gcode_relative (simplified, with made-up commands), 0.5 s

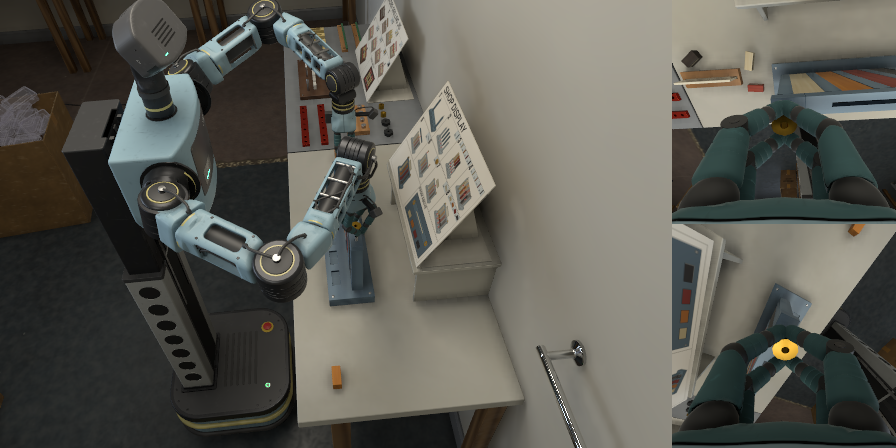R 463 -150 278, -1 0 -100, -89 -46 1, 0, tips 19 -4 130, 19 8 129, -19 7 130, -19 -4 130. L 467 149 277, 0 1 -100, -8 -100 -1, 0, tips 20 2 130, 19 -4 131, -19 -2 130, -19 4 131. Base. Camera 369 -977 1180, 4 68 -73, 99 -10 -4

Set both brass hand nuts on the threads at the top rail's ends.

T1 G91 G1 X0.6 Y0.8 Z-0.5 A0.3 B-0.2 C0.0 S0.0
T2 G91 G1 X0.2 Y-0.7 Z-0.3
T2 M100 (thumb) 0.1 5.4 0.8
T2 M100 (index) 0.0 -4.5 2.2
T2 M100 (middle) 0.0 -3.9 2.3
T2 M100 (ring) 0.0 4.0 2.0
